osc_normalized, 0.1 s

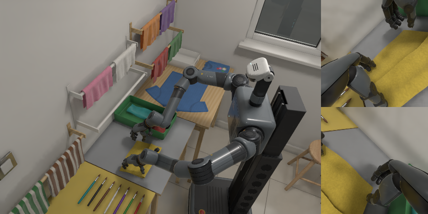R 639 -25 49, -7 1 -100, 98 -16 -7, 35, tips 17 21 123, 26 73 124, 6 73 124, -15 73 121. L 625 175 32, -5 2 -100, -90 43 5, 88, tips 17 6 124, 28 -99 125, 6 -98 125, -17 -97 121. Base. Camera 465 1039 1346, 4 -73 -68, -99 -12 7

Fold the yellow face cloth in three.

[0.000, 0.000, 0.000, 0.000, 0.000, 0.000, 0.27, 0.000, 0.000, 0.000, 0.000, 0.000, 0.000, 0.000, 0.000, 0.000, 0.000, 0.000, 0.000, 0.006, 0.000, 0.012, 0.000, 0.000, 0.000, -0.75, 0.000, -0.012, 0.000, 0.000, 0.011, 0.000, 0.000, 0.015, 0.002, 0.000, 0.020, 0.000, 0.000, 0.000, 0.000]
